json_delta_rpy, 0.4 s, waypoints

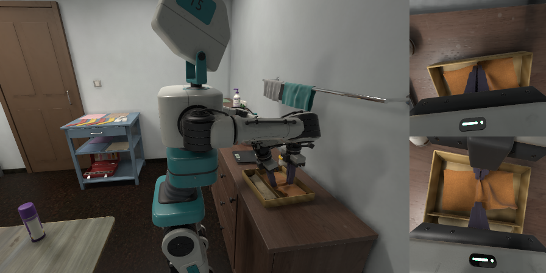R 447 43 22, 37 2 -93, 5 -100 0, 0. L 541 53 20, 4 0 -100, 5 -100 0, 3. Base. Camera -10 -725 588, 14 93 -35, 99 -15 -2

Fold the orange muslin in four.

{"right": {"position": {"x": -0.8, "y": -2.1, "z": 1.0}, "rotation": {"roll": 0.1, "pitch": 0.6, "yaw": -0.4}, "grip": 0.09}, "left": {"position": {"x": 0.1, "y": 1.1, "z": -3.0}, "grip": 0.00}}
